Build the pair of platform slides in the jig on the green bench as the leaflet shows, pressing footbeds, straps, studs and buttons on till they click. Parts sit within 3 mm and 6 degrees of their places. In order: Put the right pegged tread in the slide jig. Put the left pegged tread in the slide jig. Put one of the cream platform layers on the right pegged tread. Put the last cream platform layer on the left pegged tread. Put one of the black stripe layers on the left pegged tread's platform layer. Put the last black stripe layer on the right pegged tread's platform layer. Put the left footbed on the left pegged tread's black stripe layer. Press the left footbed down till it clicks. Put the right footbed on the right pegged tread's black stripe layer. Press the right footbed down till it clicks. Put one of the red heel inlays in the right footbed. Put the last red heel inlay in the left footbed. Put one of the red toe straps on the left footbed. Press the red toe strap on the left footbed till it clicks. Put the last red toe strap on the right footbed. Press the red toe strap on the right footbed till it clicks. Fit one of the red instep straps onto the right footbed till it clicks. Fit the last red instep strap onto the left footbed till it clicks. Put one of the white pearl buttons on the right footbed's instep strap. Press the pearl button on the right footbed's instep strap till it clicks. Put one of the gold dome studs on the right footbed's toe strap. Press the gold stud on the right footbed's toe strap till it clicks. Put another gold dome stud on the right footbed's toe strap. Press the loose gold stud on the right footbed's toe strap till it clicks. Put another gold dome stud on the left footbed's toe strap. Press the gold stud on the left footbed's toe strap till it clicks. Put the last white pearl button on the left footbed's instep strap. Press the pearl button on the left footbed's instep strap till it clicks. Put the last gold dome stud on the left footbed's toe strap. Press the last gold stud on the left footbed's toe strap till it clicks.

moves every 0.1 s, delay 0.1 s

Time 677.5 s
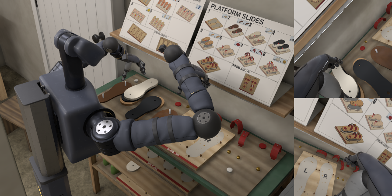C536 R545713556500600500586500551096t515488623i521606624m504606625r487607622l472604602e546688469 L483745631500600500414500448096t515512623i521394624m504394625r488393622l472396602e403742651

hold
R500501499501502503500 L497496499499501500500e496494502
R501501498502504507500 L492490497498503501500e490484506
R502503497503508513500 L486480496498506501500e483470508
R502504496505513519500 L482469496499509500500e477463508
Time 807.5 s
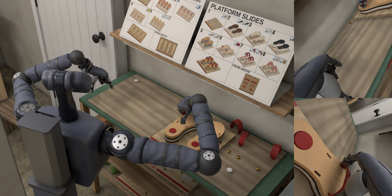C536 R551777590535587534430501572083t515495624i524592625m506593625r490543556l478542551e555744480 L441768636500600500404500471063t515506624i515400625m506457574r490459566l478461560e343750627

Rt500509502i500495501m500497500
Rt500503500i500498500m500499500
Rt500499500i500501500m500501500
Rt500498500i500502500m500502500
Rt500497500i500503500m500504500
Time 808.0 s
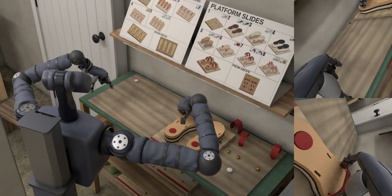C536 R551777590535587534430501572086t515493624i524593625m506594625r490543556l478542551e555744480 L441768636500600500404500471063t515506624i515400625m506457574r490459566l478461560e343750627

Rt500497499i500504500m500505500
Ri499505501m500507500r500498503l501498502
Rt500501501i499505501r500497504l501497503
Ri500504500r500498507l501498506
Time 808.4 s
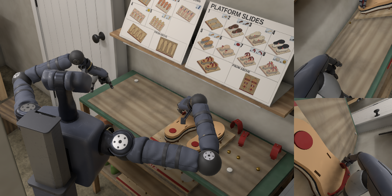C536 R551777590535587534430500572095t515490624i524600626m506600626r490542558l479541552e555744480 L441768636500600500404500471063t515506624i515400625m506457574r490459566l478461560e343750627

Rl500499505
Rm500501500r500500504
Rl500500502
R500499500t500499500r500500502l500500502
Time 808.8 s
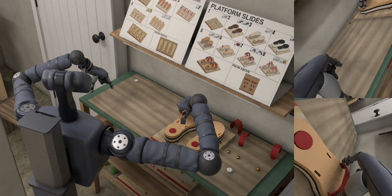C536 R551777590535587534430500572095t515492624i524601626m506602626r490540564l479539558e555744480 L441768636500600500404500471063t515506624i515400625m506457574r490459566l478461560e343750627

R500498500r500500502
Rt500506501i500499500m500496500
R499498500t500513501i500491500m500489500
R499498500t500512500i500492499m500489500
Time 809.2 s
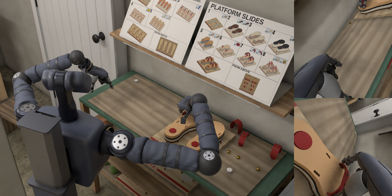C536 R551776590535587534430500572087t515496625i524598627m506598626r490540566l478539559e555744480 L441768636500600500404500471063t515506624i515400625m506457574r490459566l478461560e343750627

Rt500498500m500489500
Rt501505501i500503500m500499500
Rt502521502i499496503m500494500r500500498l501501498
Rt502536499i499489503m500488498r500500497
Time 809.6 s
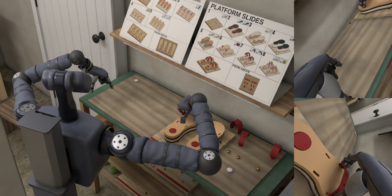C536 R551776590535587534430501572081t515499625i524597626m506592626r490540566l479539559e555744480 L441768636500600500404500471063t515506624i515400625m506457574r490459566l478461560e343750627

Rt502536498i499485502m500484498l501500497
Rt502535497i499484501m499482497r500500497l500500498
R500501501m499482498r500500497l500500498
R500503500t503535497l500500498
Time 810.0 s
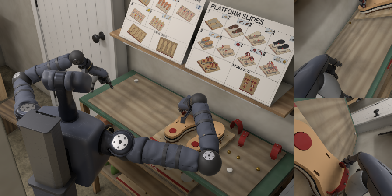C536 R551776590536587534430501572077t514501625i524595627m506591625r490540562l479540556e555744480 L441768636500600500404500471063t515506624i515400625m506457574r490459566l478461560e343750627

R500506500r500500497l501501498
R500509500l500501498
R500512500
R501515500m501483498r500501497l500500498
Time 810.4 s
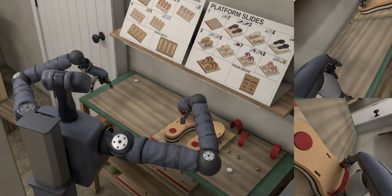C536 R551777589536587535430500572077t511500625i523594627m505591625r490540559l479541554e555744480 L440768636500600500404500471063t515506624i515400625m506457574r490459566l478461560e343750627

R501516500t507537497l500501498
R502517501t506538497m501485498
R502517501
Rr499501499l500501499
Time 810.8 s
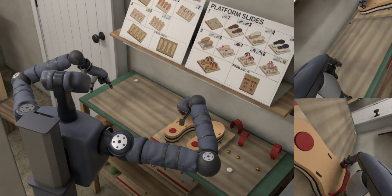C536 R550777589537586535431500572078t509500624i522593627m505591625r491541557l478542552e555745479 L440768636500600500404501471063t515506624i515400625m506457574r490459566l478461560e343750627

R502511501
R502505501
R502501501498499502500
R502498501t504528500i500490501m501489499r500501500
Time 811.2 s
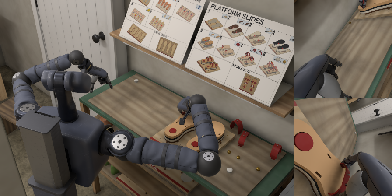C536 R551777589536587534431501572077t511500624i523594627m505591625r490542556l478542551e555744480 L441768636500600500404500471063t515506624i515400625m506457574r490459566l478461560e343750627

R501498500t500509501i499496501m500496500
R501498500t498499500i499500500m499501500r500499500
Rt498497500i499501500m499502500r500499500
Rt498497500i499502500m499503500
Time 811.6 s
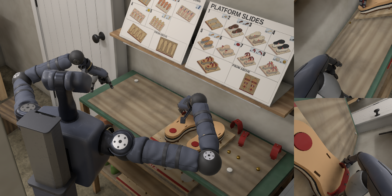C536 R551776590535587533430501572081t511498624i523595627m505592625r490542556l478542551e555744480 L441768636500600500404500471063t515506624i515400625m506457574r490459566l478461560e343750627

R500499500t499496500i500504500m500504500
Rt502494499i500506498m500510500r500499502l500498503
Rt504495499i501506498m501509500r500499506l501497505
Ri501504499l500499503
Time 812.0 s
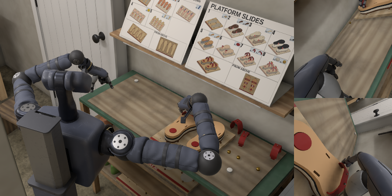C536 R551776590535587534430500572093t512493624i523599626m505601625r490541558l478540553e555744480 L441768636500600500404500471063t515506624i515400625m506457574r490459566l478461560e343750627

Rt503498500l501498503
Rr500500502l501499503
Ri500502499r500500502
R500498500t501500500r500500502
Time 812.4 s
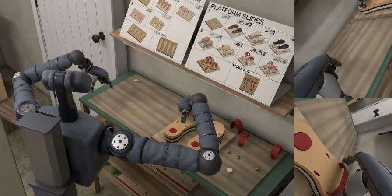C536 R551776590535587534430500572096t514490624i524602626m506603625r490540563l479539557e555744480 L441768636500600500404500471063t515506624i515400625m506457574r490459566l478461560e343750627

R500491500500501500500r500500502l500500502
R502484501501503501500t501497499i500506498m501503500r500500502
R507481501502508502500t500497499r500500502
R513481499502513503500
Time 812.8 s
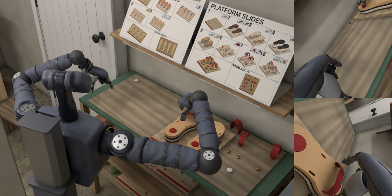C536 R552770590536587533435498576096t515489623i523602625m506605625r490540565l479539559e555743480 L441768636500600500404500471063t515506624i515400625m506457574r490459566l478461560e343750627

R522486495502518503500m500501500
R530492491502521503500
R537498485501523503500
R541501481501523502500
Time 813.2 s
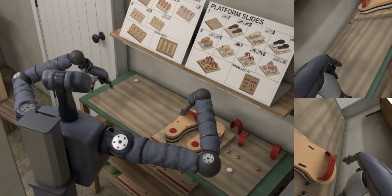C536 R565766585540589524460494592096t515488623i523604625m506606625r490540566l479539559e554745477 L441768636500600500404500471063t515506624i515400625m506457574r490459566l478461560e343750627

R542503480501524501500
R542504480501524501500e496511491 Le500500499
R542503480502524501500
R543504480502525501500
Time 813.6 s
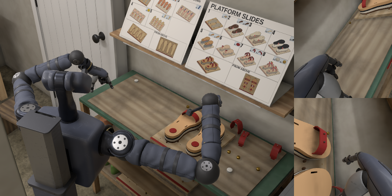C536 R584768576544589510495491599096t515488623i523604625m506606625r490540566l479539559e552750473 L441768636500600500404500471063t515506624i515400625m506457574r490459566l478461560e343750627

R542507480502524500500
R541510480503524498500
R539513480502523498500
R536516483501522499500
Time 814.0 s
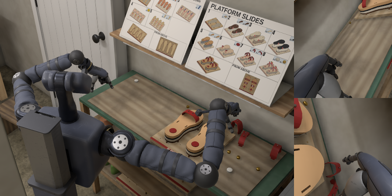C536 R602772567546589497531487594096t515488623i523604625m506606625r490540566l479539559e551751471 L441768636500600500404500471063t515506624i515400625m506457574r490459566l478461560e343749627

R530517490498519502500
R522515497494515506500
R514512502493510508500
R507509504495506507500e506487517
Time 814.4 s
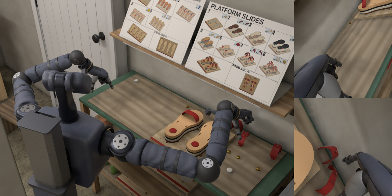C536 R612779563536591482553496585096t515488623i523604625m506606625r490540566l479539559e554747477 L441768636500600500404500471063t515506624i515400625m506457574r490459566l478461560e343750627

R503504502497502504500e503491509
hold
hold
hold
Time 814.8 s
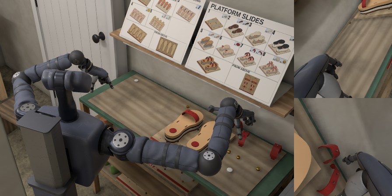C536 R612780564532592479554500584096t515488623i523604625m506606625r490540566l479539559e555744480 L441768636500600500404500471063t515506624i515400625m506457574r490459566l478461560e343749627

hold
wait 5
R499508500
R499515500500499499500
R500518500
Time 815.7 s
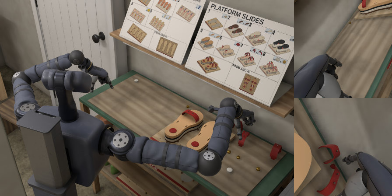C536 R612782564533592479554500584096t515488623i523604625m506606625r490540566l479539559e555745479 L441768636500600500404500471063t515506624i515400625m506457574r490459566l478461560e343749627

R500517500
R499514500
R499510500t500509501i500496500m500495500
R499507500t500510501i500495500
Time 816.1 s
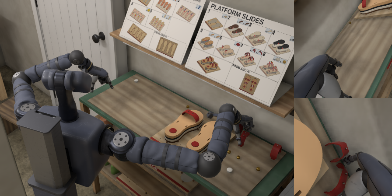C536 R612789564534592479553500585096t515488623i523604625m506606625r490540566l479539559e554746479 L441768636500600500404500471063t515506624i515400625m506457574r490459566l478461560e343749627

R500504500t500509501m500495500
Rt500507500m500495500
Rt500502500i501506498m500495500
Rm500495500
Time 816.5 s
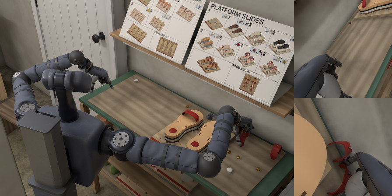C536 R612790564534592479553500585087t515497624i523598627m506599625r490540566l479539559e554746479 L441768636500600500404500471063t515506624i515400625m506457574r490459566l478461560e343749627

Rm500495500
Rm500495500
Rt500507501i500503499m500499500
Rt500511501i500501500m500497500r500500498l500501499
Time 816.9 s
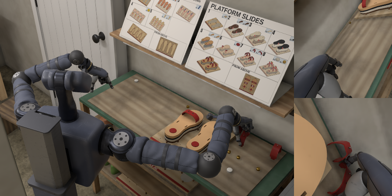C536 R612790564534592479553500585086t515497624i523600626m506596625r490540566l479539559e554746478 L441768636500600500404500471063t515506624i515400625m506457574r490459566l478461560e343749627

Rt501516501i500498500m500495500r500500497l501500497
Ri500497501m500493500
Ri500495501m500491500r500500497l501501497
R500499500t500512501r500500497l501501497
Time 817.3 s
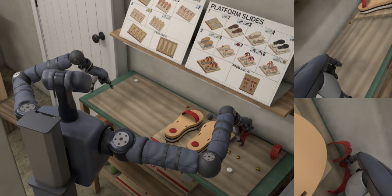C536 R612790564534592479553500585084t515500624i523600626m506597625r490540563l479539557e554746479 L441768636500600500404500471063t515506624i515400625m506457574r490459566l478461560e343749627

R501494498
R502488495500499500500r500500497l500500498
R504484489500497500500
R504483485500495500500t500513501i500497501r500501497l500500498
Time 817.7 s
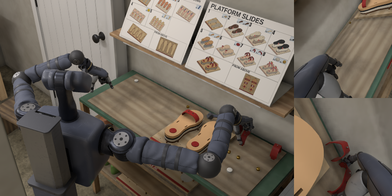C536 R613787562534592479552500585083t515500624i523599626m506597625r490540560l479540554e554746477 L441768636500600500404500471063t515506624i515400625m506457574r490459566l478461560e343749627

R497483486501490500500
R488483491501485499500
R478482497501479499500r499501498l500501499
R471480501501474500500
